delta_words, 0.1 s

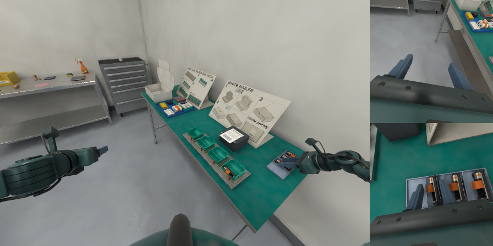R 486 513 374, -39 75 54, 81 0 59, 36. L -347 353 307, -18 58 80, 98 1 22, 83. Base. Camera 546, 0 59 81, 100 0 0

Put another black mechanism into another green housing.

R down 2 tipaway 0 L right 0 B500500500
